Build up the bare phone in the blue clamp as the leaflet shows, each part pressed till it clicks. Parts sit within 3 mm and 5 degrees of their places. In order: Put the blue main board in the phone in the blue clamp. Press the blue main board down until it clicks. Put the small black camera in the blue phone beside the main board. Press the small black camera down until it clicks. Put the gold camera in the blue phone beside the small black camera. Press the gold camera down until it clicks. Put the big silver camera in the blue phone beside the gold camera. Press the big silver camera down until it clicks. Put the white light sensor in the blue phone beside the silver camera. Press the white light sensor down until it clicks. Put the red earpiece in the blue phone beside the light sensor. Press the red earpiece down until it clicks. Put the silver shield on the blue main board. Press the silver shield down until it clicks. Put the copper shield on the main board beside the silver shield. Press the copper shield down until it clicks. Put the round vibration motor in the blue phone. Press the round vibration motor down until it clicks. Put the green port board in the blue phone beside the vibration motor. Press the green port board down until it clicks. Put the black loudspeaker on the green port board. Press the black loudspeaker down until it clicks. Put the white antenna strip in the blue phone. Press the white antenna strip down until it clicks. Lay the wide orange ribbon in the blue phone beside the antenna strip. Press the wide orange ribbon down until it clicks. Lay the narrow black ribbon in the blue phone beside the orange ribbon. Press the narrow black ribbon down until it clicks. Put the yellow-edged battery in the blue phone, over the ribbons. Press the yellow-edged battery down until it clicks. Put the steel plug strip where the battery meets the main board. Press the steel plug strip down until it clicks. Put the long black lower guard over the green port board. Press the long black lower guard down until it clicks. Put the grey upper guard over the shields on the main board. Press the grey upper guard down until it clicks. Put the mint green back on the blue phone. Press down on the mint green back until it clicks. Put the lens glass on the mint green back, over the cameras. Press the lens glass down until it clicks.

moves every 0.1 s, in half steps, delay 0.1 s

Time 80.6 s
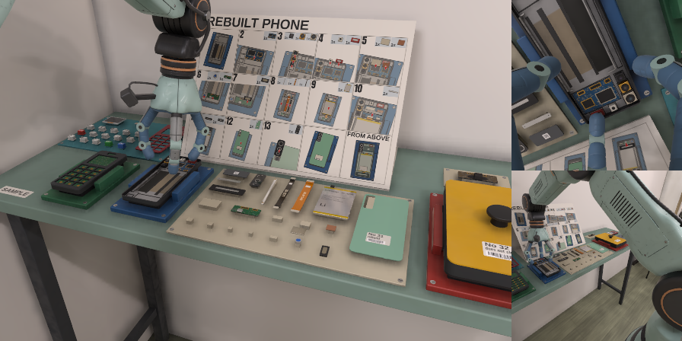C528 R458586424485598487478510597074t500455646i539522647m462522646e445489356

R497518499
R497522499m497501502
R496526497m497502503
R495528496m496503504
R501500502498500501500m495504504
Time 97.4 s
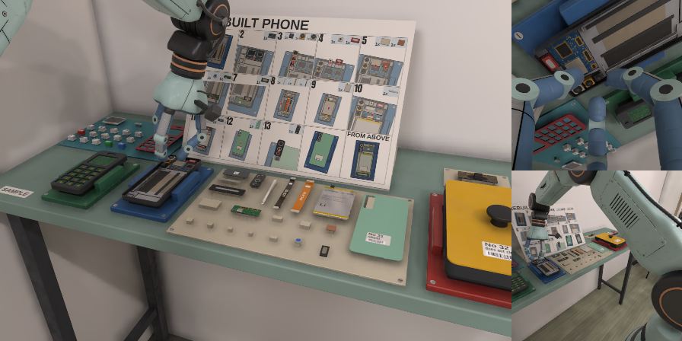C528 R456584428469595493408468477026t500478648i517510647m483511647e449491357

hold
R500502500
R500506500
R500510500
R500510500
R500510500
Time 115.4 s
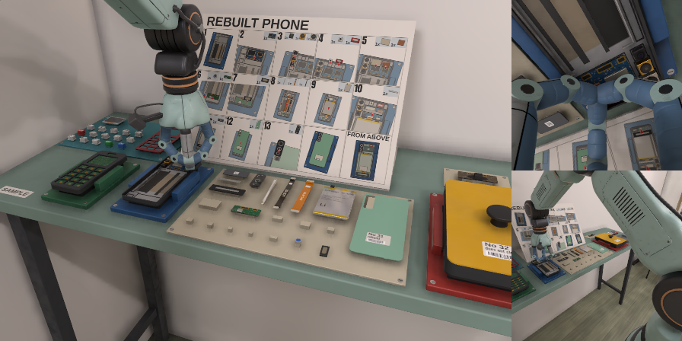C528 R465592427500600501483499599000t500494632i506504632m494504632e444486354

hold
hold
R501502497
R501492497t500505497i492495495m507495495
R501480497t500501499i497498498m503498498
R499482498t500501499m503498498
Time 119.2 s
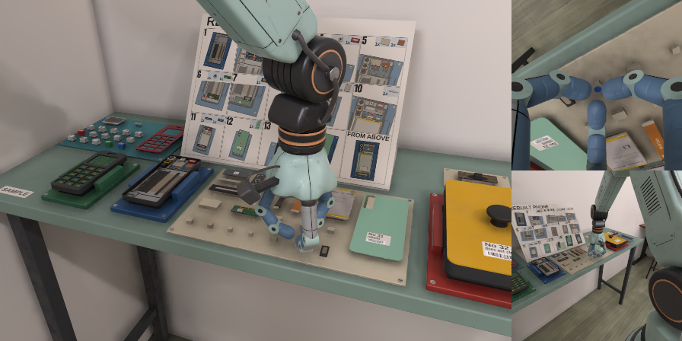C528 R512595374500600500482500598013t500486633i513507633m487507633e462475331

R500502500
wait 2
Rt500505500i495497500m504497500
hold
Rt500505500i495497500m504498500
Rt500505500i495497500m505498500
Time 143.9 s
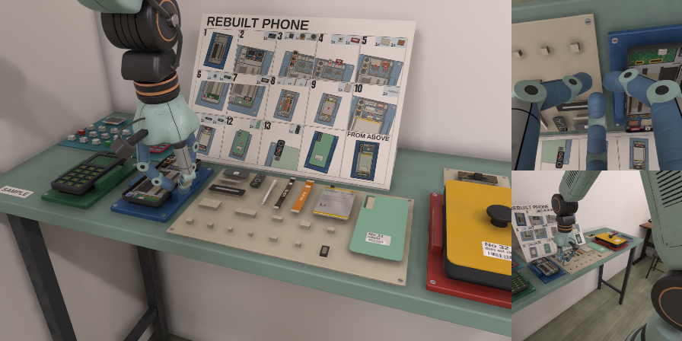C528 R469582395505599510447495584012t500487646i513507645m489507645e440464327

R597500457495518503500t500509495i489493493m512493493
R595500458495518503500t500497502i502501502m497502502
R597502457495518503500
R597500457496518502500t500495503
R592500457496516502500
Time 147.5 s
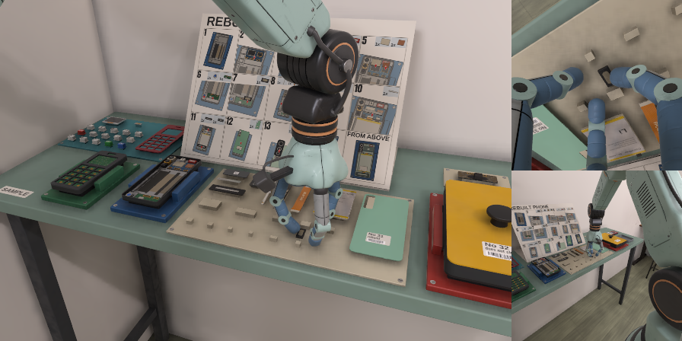C528 R517594380500600500481500598030t500477647i520511647m480511646e465478334

Rt500506500i496498500m504498500
Rt500506500i495497500m504498500
Rt500506500m504498500
Rt500506500i495497500m504497500
Ri495497500m504497500
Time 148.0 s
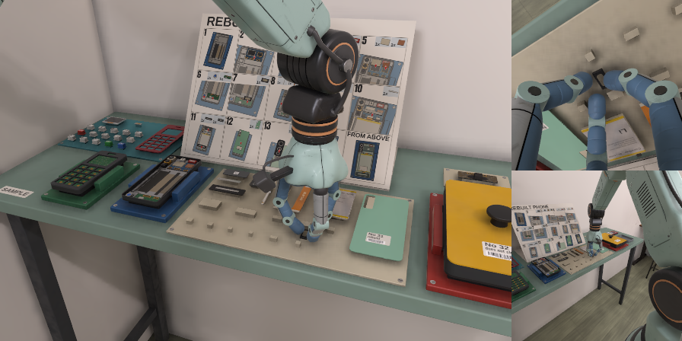C528 R517594380500600500481500598013t500487647i514508647m486508647e465478334

Ri495497500m504497500
Rt500503498i497498498m503498498
Rt500504498i496498497m503498498
Ri497498498
Rt500503499m502499499
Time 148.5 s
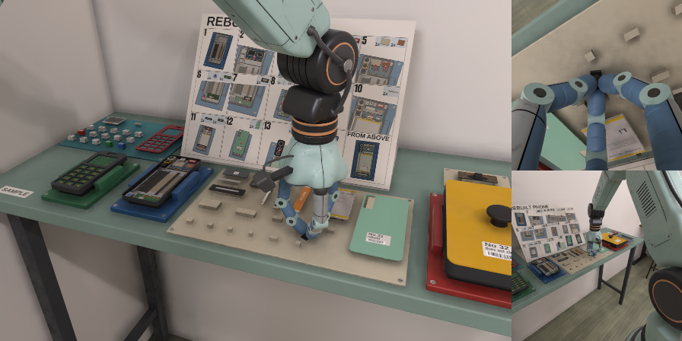C528 R517594380500600500481500598003t500491646i508506646m491505645e465478334

hold
hold
R498486501
R495468503500502500500
R479456507500510500500
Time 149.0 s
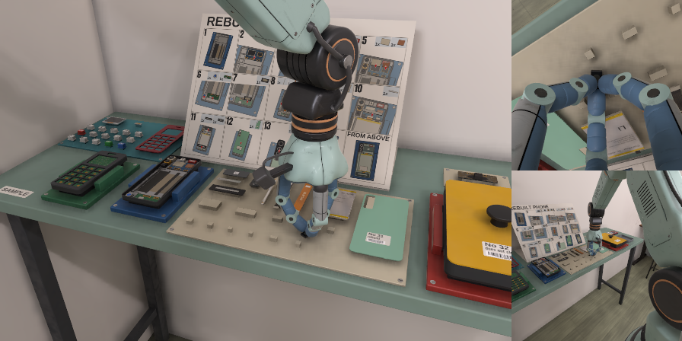C528 R516592380500600500482500598003t500492646i508506646m492505645e464478334

R459456512500520500500
R439468518500528500500
R430486521498532501500
R425496521498534501500
R425500521501536502500
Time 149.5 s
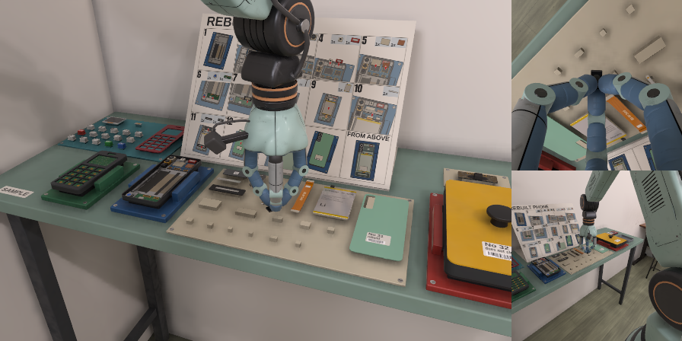C528 R502584384500600499505501600003t500492646i508506646m492505645e455472331

R425500521501536502500
R425500521500536500500
R426500522500536500500
R424500523501536502500
R423500522501534502500
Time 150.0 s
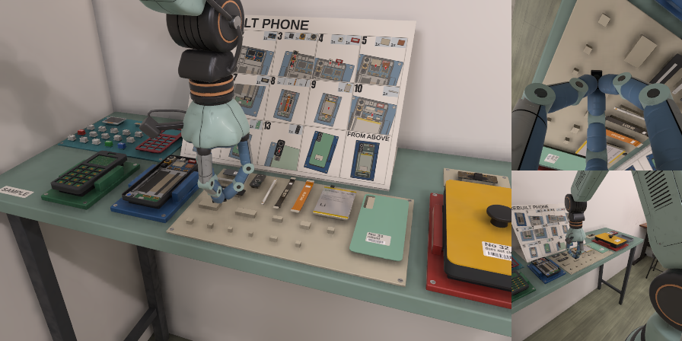C528 R481584390501600499538500592003t500492646i508506646m492505645e446468331

R425500521501534502500
R427502520501536502500
R428502522501534502500
R436504520501530502500
R447508514499526503500
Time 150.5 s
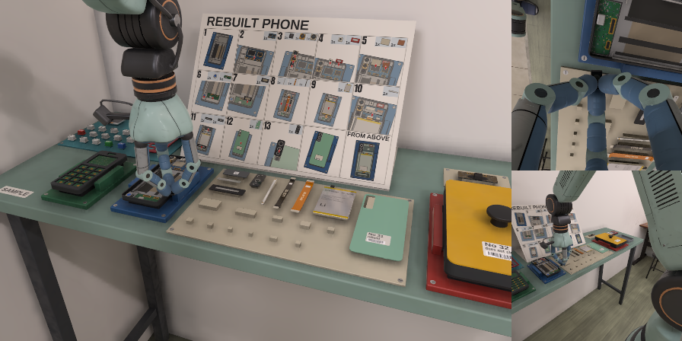C528 R461584396500600500566500575003t500492646i508506646m492505645e440467331

R468516508499516503500
R488520504500506500500
R498512501
R500504500
R500500500
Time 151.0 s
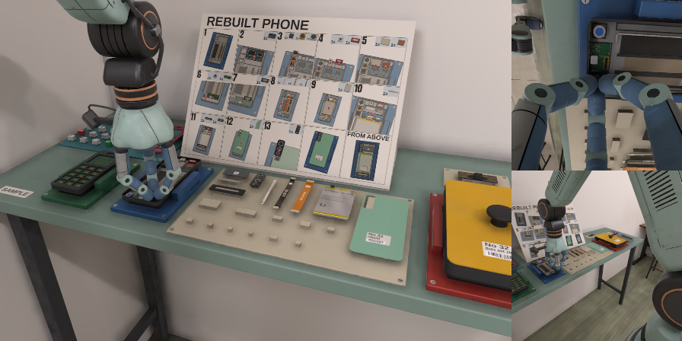C528 R455587397500600499573500568003t500492646i508506646m492505645e438468334

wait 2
Rt500501499i500499499m500501500
Rt500496500i502500500m497502501
Rt500494501i504502501m496503502
Rt500494501i504502501m496502501
hold
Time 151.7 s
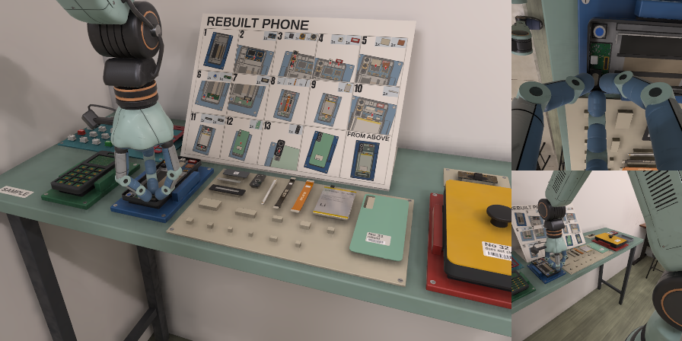C528 R455587397500600500573500568010t500487647i511506646m489507646e438468334

hold
hold
hold
R500492500t500495500i505502500m495503500
R500482500501498502500
R500476500502490512500i504502500
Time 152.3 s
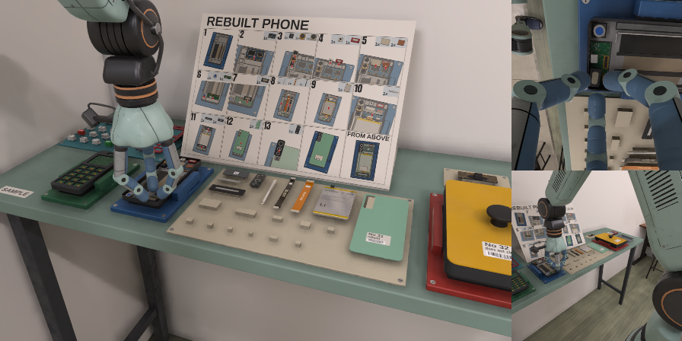C528 R455586397500600500573500568018t500483647i515508647m485509646e438467334

R502476499504482525500
R497480499506478529500
R491484500506476529500
R486490498503478528500
R484498499504480525500
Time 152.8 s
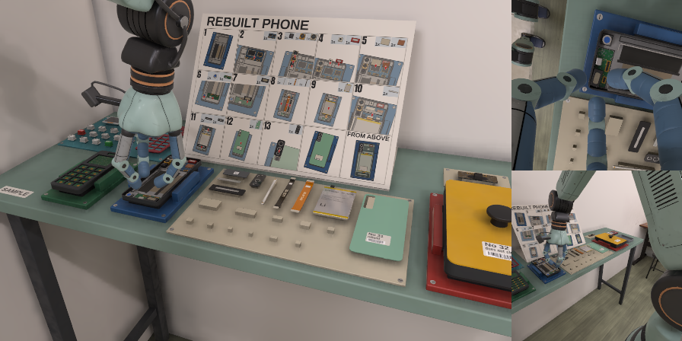C528 R453580397477597502558512581024t500480647i517510647m483510646e441467332

R489500501504488516500
hold
hold
hold
R500502500
R500506500
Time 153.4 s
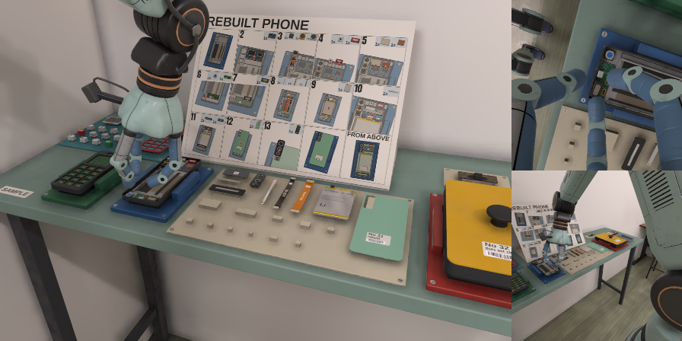C528 R451580397468595501551516585024t500480647i517510647m483510646e443468333

R500510500
R500512500
R500512500
R498510501
R498510501
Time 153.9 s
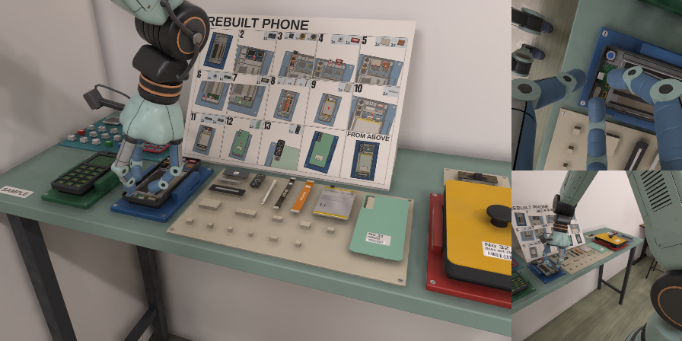C528 R450583397468595501551516585024t500480647i517510647m483510646e443469334

R500510500
R500512500
R500512500499498498500
R500510500
R500510500500500500500
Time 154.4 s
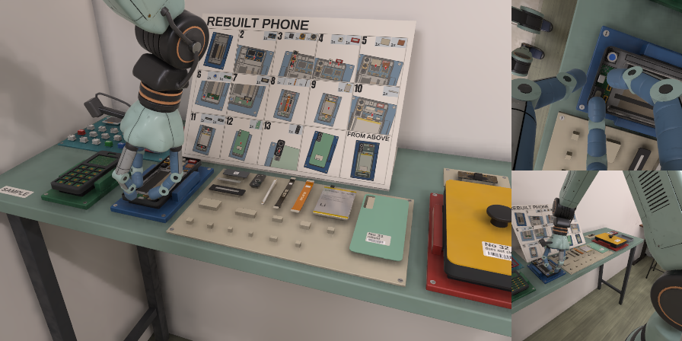C528 R450586397468595501550516585024t500480647i517510647m483510646e444470336

R502512499
R502514499m499500501
R500514500
R497516499
R497518499m494503504
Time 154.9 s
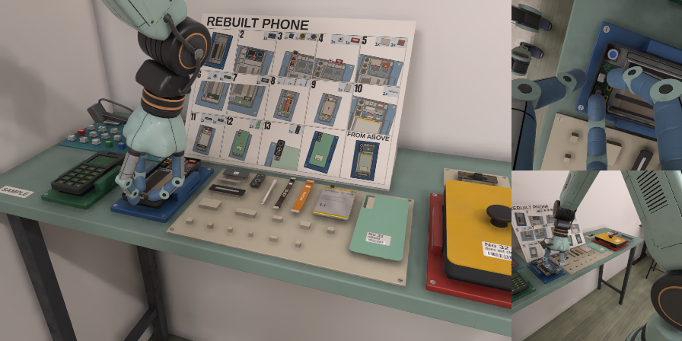C528 R451588397469595501550516585020t500480647i517510647m488507643e444471337

R497520499m491505506
R497522499m488507508
R497524499m485509509
R496528500m481511510
R499500503500500500500m477513511
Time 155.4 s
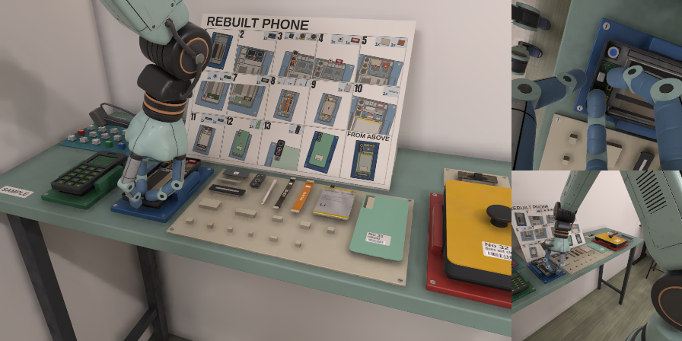C528 R452589398469595502550515585015t500480647i518509646m495503640e445472338

Ri499502501m474515512
Rm473515510
Rm474516509
R502510499m472517509
Rm471518509
R502508499m469519509
R500496500m467519509
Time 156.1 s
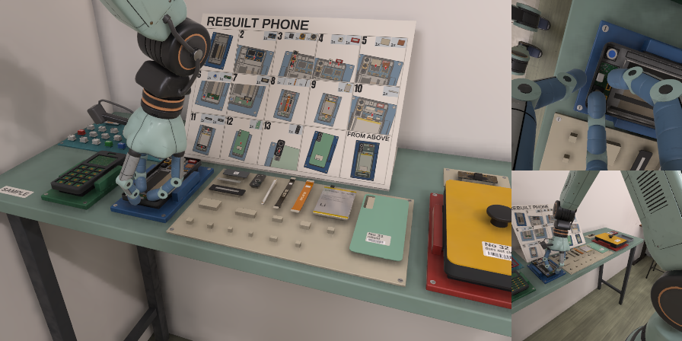C528 R451588398469595502550515585018t500480647i517510647m490506644e445471337

R501486502m466520509
R501492502m469518507
R502502499m475515504
Rm479512502
Rm480511502
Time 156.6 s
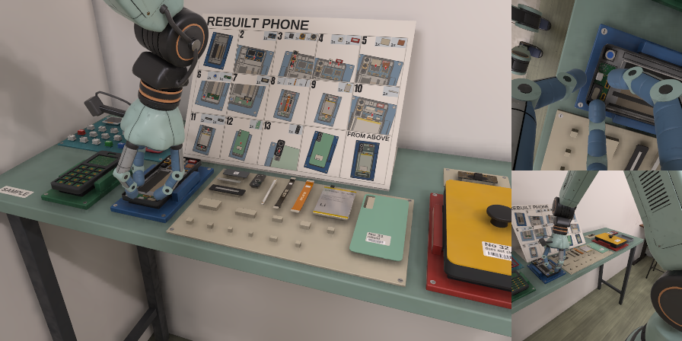C528 R451585398469595502550515585029t500480647i517510647m477514650e444470335

R504506500m482510502
R504496500499500498500m483509502
R505484502500500496500m485508502
R511478503500498487500m488506502
R518478504498498479500m506496499
R521484505497498472500m517490496
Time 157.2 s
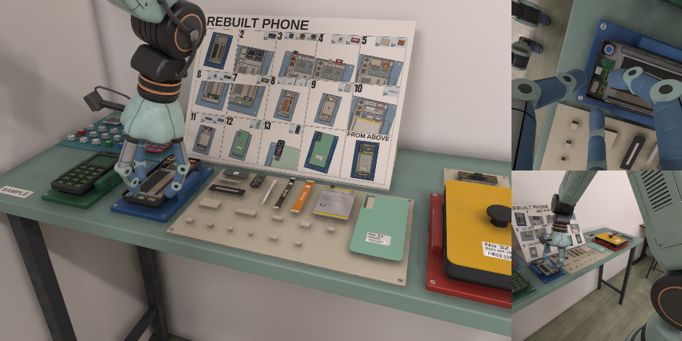C528 R452582398474597501551513585039t500480647i517510647m463521651e442468334

R521488505499498471500m517490496
R519492506500498473500m512493497
R515494503498500479500m506497498
R508498503498500488500
hold
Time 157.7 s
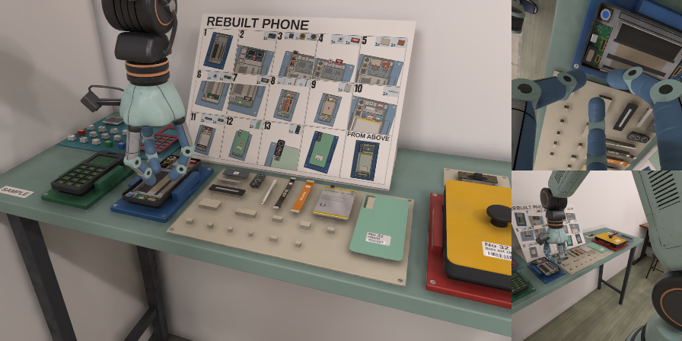C528 R458579399498600499551502586025t500480647i517510647m482511647e439466332

R500500500
hold
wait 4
R497502499
hold
R500500500
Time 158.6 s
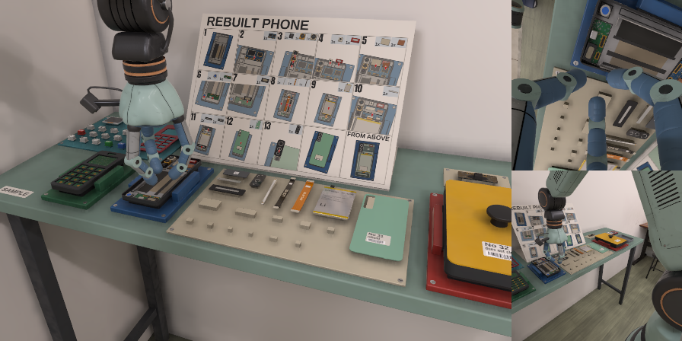C528 R458579399500600499551501586024t500480647i517510647m483510647e438466332

hold
Rt500497501i503501501m497501501
Rt500482505i515508505m485509505
Rt500460505i535520505m465520505
Rt500449500i546526500m454526500
Rt500456495i539523495m461522495
Rt500475494
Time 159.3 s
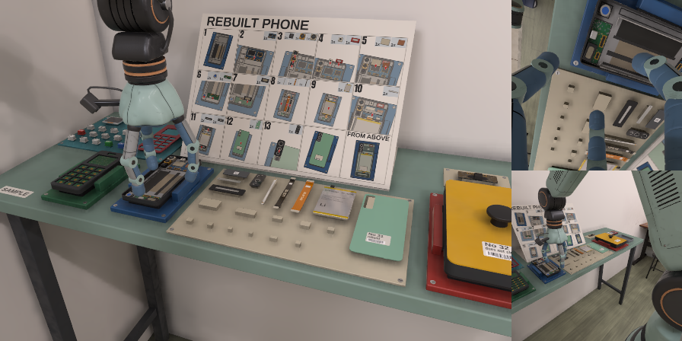C528 R459579399500600499551501586096t500443652i548528653m452528653e438466332

Ri510506496
hold
hold
hold
R507500501500496500500t500513500i490494500m510494500
